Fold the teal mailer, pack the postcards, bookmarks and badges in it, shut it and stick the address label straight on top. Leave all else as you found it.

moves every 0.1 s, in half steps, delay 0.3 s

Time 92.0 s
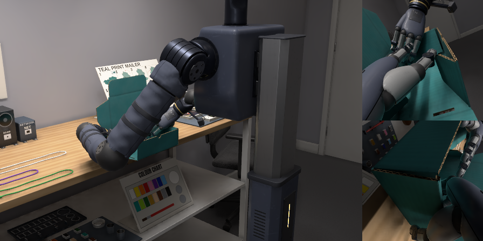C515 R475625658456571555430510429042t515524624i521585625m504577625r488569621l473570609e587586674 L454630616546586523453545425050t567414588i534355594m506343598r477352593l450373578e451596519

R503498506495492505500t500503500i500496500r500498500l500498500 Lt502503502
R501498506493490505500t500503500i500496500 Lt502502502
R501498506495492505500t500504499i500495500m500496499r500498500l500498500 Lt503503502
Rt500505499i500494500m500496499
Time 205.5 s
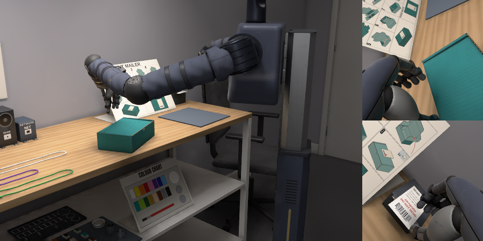C515 R511592812484599506408483535028t515525624i521568625m504569625r488568622l472571609e596533748 L429594650500600500477500403063t515492624i521414626m504414626r487414622l473412609e466558565

L500500500
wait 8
Re500502498
Re500502498
Re500502498
Re500500498
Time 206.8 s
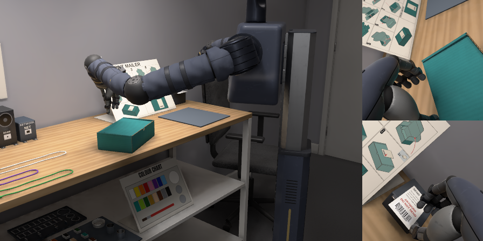C515 R511592812484599506408483535028t515525624i521568625m504569625r488568622l472571609e596533748 L429594649500600500477500403063t515492624i521414626m504414626r487414622l473412609e466558564

Re500500498
Re500500498
R498500498504502503500e506496499 Lt500494500i500504500m500506500r500506500l500506500
R495506491513510508500e523480493 Lt500488500i500510500m500512500r500512500l500512500
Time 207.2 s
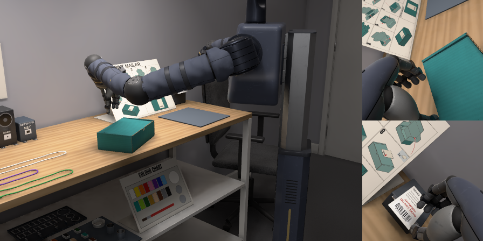C515 R511592812484598506408483534028t515525624i521568625m504569625r488568622l472571609e596533748 L429594649500600500477500403063t515492624i521414626m504414626r487414622l473412609e466558564

R498514486522518511500e509420495 Lt500488500i500510500m500512500r500512500l500511500e500498500
R502520482528522514500 Lt500496500i500506500m500506500r500505500l500504500
R493526475539530521500 Lt500497500i500505500m500503500r500503500l500502500
R479532462552538527500e454400500 Lt500500499i500503499m500502499
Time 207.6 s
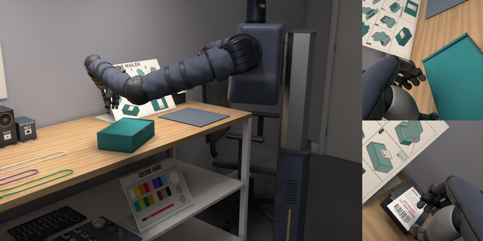C515 R510592812482598511409479537028t515525624i521568625m504569625r488568622l472571609e598532747 L429594649500600500477500403053t515487625i521419626m504420626r487420622l473419609e466558564

R471546451560544530500e442444508 Lt500493499i500505499m500503499
R477556445564550530500e455510512 Lt500499500i500502500m500501500l500501500
R493562448562552528500 Lt500495500i500504500m500501500
R511558462556552525500 Lt500502500i500499500m500499500
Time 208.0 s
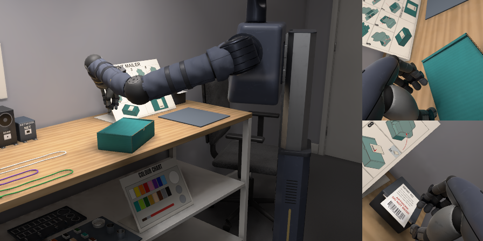C515 R512594812475593526417466543028t515525624i521568625m504569625r488568622l472571609e600522746 L429594649500600500477500403038t515480624i521427626m504427626r487427622l473424609e466558564

R515542480545544522500 Lt500501500
R502530486541534523500
R493532479541532523500
R484536488537526521500
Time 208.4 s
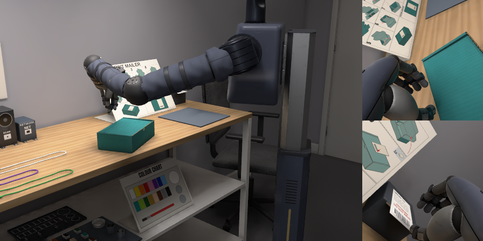C515 R507602804473570566440434545029t515525624i521568625m504569625r488568622l472571609e599537747 L429595649501600500477500403032t515476624i521430625m504429625r487427622l473425609e466558564

R479544521527514519500
R478544545516502514500
R475528542
R473510526
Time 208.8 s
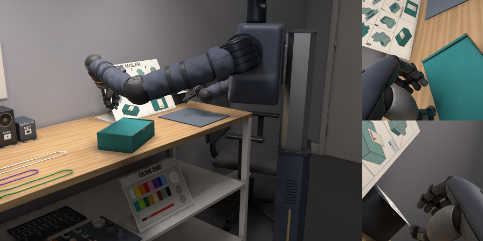C515 R509607803481548586460416537029t515525624i521568625m504569625r488568622l472571609e598572736 L429594649500600500477500403035t515478624i521428625m504428625r487427622l473425609e466558564

R479500513500500500500
R487498506
hold
hold
